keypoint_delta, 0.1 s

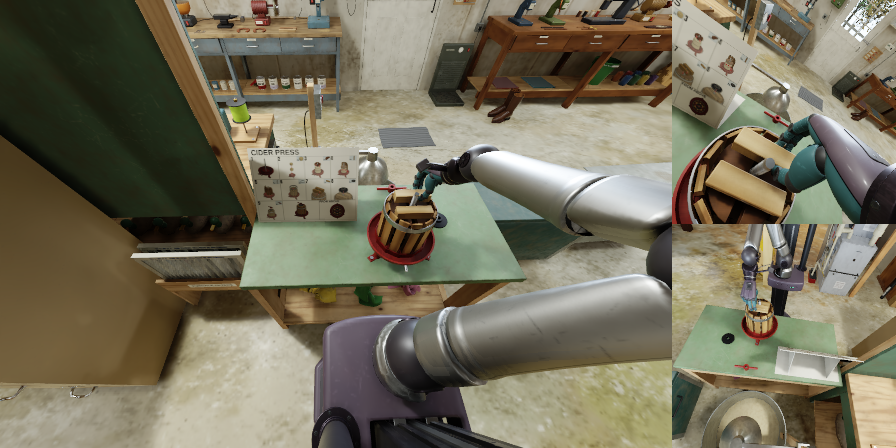R 262 505 492, -11 99 1, -2 -1 100, 24, tips 15 26 124, 24 65 125, 7 65 125, -10 43 56, -22 42 51. Base. Camera 772, 0 81 59, 100 0 0

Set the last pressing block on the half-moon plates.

R500514501500499514501499485t503527491i498487496m499487495r500500500l501499500 B500500500
